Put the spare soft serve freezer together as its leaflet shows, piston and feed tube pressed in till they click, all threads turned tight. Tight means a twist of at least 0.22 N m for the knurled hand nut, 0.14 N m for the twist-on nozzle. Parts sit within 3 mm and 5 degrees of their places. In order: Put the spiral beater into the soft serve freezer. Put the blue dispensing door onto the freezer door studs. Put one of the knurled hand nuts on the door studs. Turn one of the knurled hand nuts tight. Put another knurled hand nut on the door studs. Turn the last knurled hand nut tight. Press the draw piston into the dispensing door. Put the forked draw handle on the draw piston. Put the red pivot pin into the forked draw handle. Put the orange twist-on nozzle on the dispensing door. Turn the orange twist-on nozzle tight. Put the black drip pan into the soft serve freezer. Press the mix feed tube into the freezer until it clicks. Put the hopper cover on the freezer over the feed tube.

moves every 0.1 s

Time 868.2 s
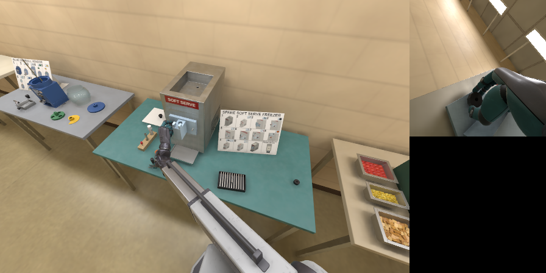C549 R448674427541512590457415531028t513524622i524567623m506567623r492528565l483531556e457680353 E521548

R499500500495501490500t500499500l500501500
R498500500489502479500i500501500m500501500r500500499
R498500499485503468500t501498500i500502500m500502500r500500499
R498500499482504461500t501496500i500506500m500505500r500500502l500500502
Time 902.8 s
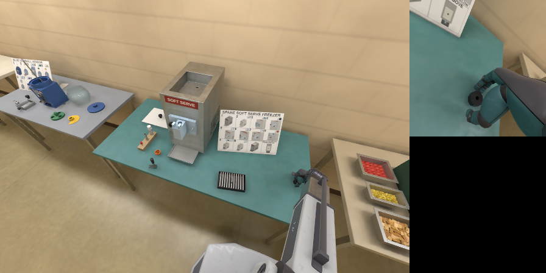C549 R642736365493599488547514587049t515516622i523580623m506579623r491531578l482533570e621673328 E521548

Rt500506500i500497500m500494500
Ri500496500
Rt500504500i500495500m500494500
Rt500503500i500494500m500494500
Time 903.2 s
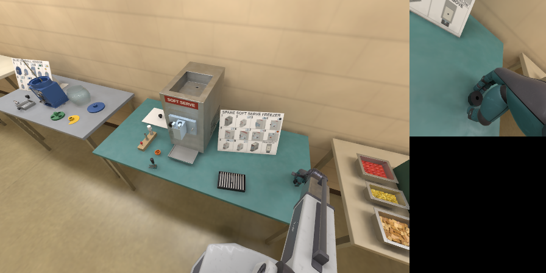C549 R642736365493599488547514587036t515522622i523574623m506572623r491531579l482533570e621673328 E521548

Rt500503500i500494500m500494500
Rt500504500i500494500m500494500
Rt500504500i500494500m500494500
Rt500499500i500494500m500499500
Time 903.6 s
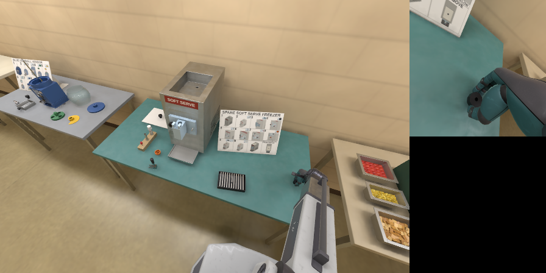C549 R642736365493599488547514587029t515523623i524567623m506567624r491531579l482533570e621673328 E521548

Rt500503499i500498500m500498499
Rt501512497i500496499m500494498r500500498l501499499
Rt502520494i499493498m500491496r500499496l501499496
Rt501517495m500491497l502499496
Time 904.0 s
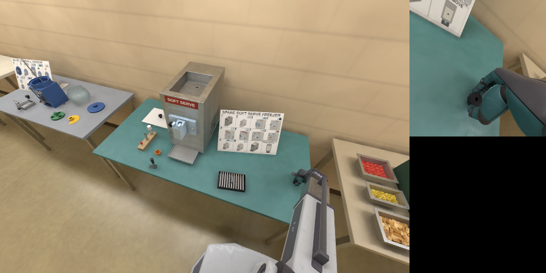C549 R642736365493599488547514587026t516525622i524566623m506566623r491531576l482532567e621673328 E521548

Ri499492498r500499496l502499496
Rm499490497r500499496l502500496
Rr500499496l501499496
Rr500499496l501499496
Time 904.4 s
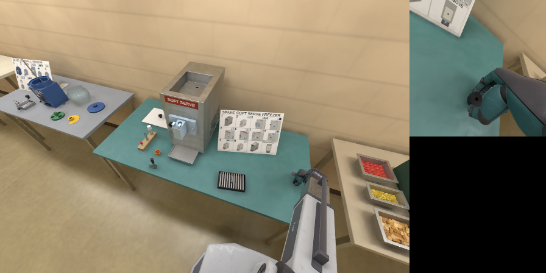C549 R642736365493599488547514587026t516525622i524566623m506566623r491530572l484531562e621673328 E521548

R500499501r500499496l500499496
R500490501r500499496
R500479500r500499496
R498470499502499497500r500500496l500501498
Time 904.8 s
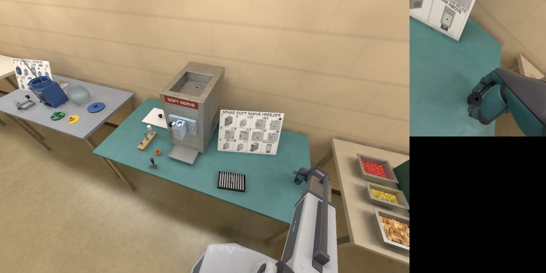C549 R642730365494599488547513587026t516525622i524566623m506566623r492528568l483530558e621669327 E521548

R494466500505499494500
R487466499509498488500t501517495i498492498m500490496r500500496
R482468499513497483500t501519494i498490498m500489495
R480473498514496481500t501521493i498489498m500488495r500500497
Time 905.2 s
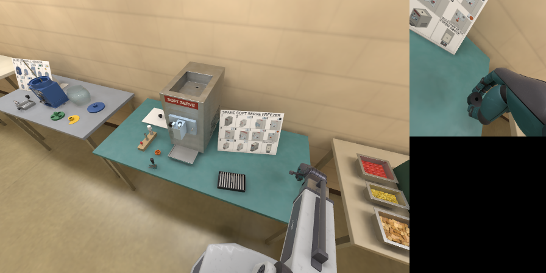C549 R637716365513599503544492589026t516525622i524565623m506566623r492528565l483531556e610660320 E521548

R482479499513497484500t501522493m500488495
R490488499508498490500
hold
Rt501519494i499491498m500489496
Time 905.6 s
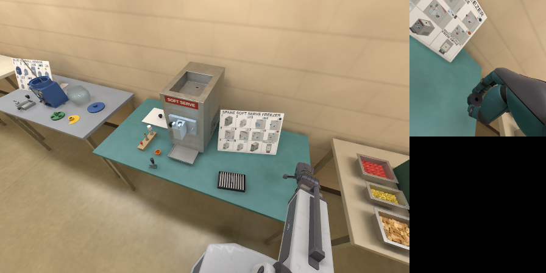C549 R634712365525596512540478589026t516525622i524565623m506566623r492528565l483531556e600659314 E521548

Rt500516496i499493498m500491497
hold
hold
hold
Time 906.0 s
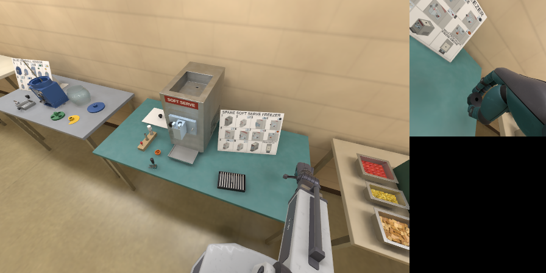C549 R634712365525596512540478589026t515525622i524565623m506566623r492528565l483531556e600659314 E521548

R501501500
hold
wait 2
B500501500
B498505500
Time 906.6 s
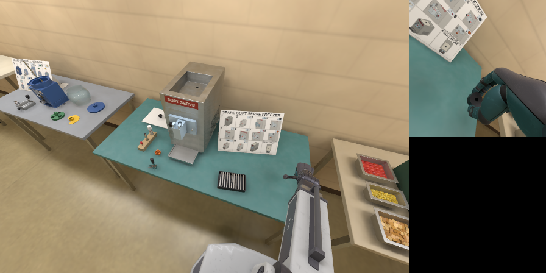C549 R634712365525596512540478589026t515525622i524565623m506566623r492528565l483531556e600660314 E521548

B496511500
B494518500
B492524501
B490530501
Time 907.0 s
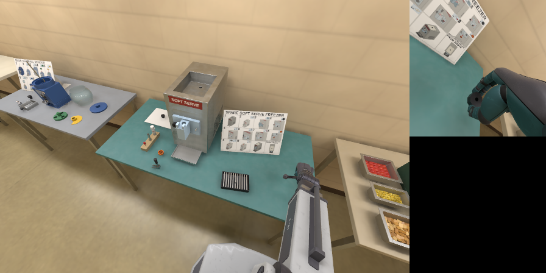C548 R636709367525596513539478589026t515525622i524565623m506566623r492528565l483531556e600656316 E521548

B488535501
B487540501
R500500501 B485545501
B484548501
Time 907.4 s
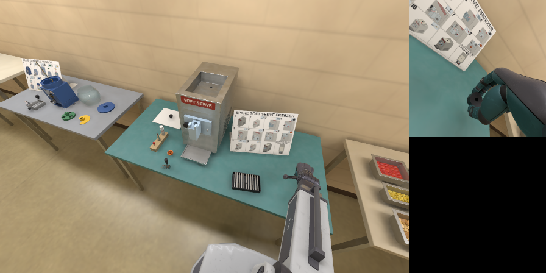C548 R634708367525596512540478589026t515525622i524565623m506566623r492528565l483531556e600655316 E521548

B482552501
Rt502516496 B482555501
B481557501
B481558501
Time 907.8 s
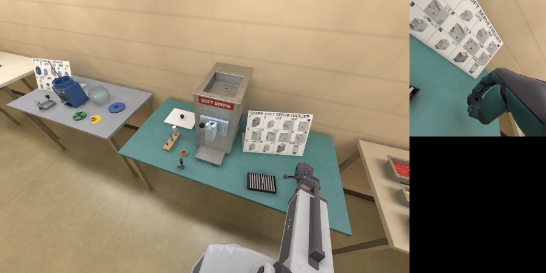C549 R634711363525596512540478589026t516525622i524565623m506566623r492528565l483531556e600658312 E521548

B480559501
B480559501
B480559502
B481557502
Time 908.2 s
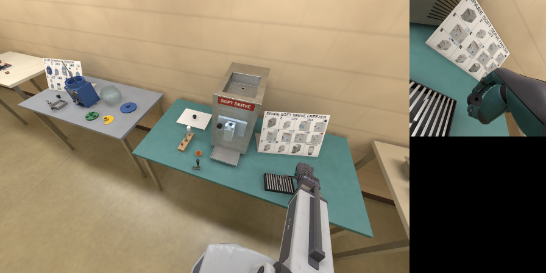C548 R634709365525596512540478589026t516525622i524566623m506566623r492528565l483531556e600656314 E521548

B482555501
Rt500516495 B482552501
B483549501
B485545501
